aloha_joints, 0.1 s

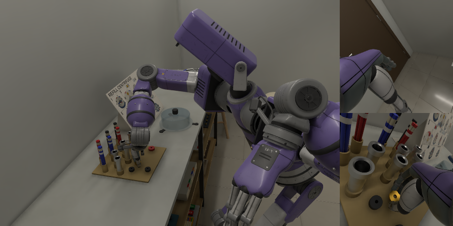R joints -47 141 53 112 77 -95 166, 453 -248 24, 1 0 -100, -3 -100 0, 23, tips 15 27 124, 24 66 125, 6 65 125, -10 40 60. L joints 136 97 -54 129 90 -108 49, 330 400 340, 0 0 -100, -92 -39 0, 96, tips 15 12 123, 21 -106 124, 4 -106 125, -13 -107 122. Torso joints 368. Base. Camera 554 695 731, -25 -86 -45, -95 31 -7
[2.371, 1.697, -0.946, 2.249, 1.578, -1.888, 0.860, 1.00, 0.015, 0.012, 0.123, 0.021, -0.106, 0.124, 0.004, -0.106, 0.125, -0.013, -0.107, 0.122, -0.827, 2.466, 0.930, 1.963, 1.347, -1.659, 2.889, 0.24, 0.015, 0.027, 0.124, 0.024, 0.066, 0.125, 0.006, 0.065, 0.125, -0.010, 0.040, 0.060, 0.368, 0.000, 0.000, 0.000]

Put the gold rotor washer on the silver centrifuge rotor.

[2.371, 1.697, -0.946, 2.249, 1.578, -1.888, 0.860, 1.00, 0.015, 0.012, 0.123, 0.021, -0.106, 0.124, 0.004, -0.106, 0.125, -0.013, -0.107, 0.122, -0.816, 2.462, 0.933, 1.968, 1.354, -1.665, 2.884, 0.09, 0.016, 0.036, 0.122, 0.023, 0.062, 0.124, 0.006, 0.062, 0.124, -0.010, 0.041, 0.058, 0.368, 0.000, 0.000, 0.000]
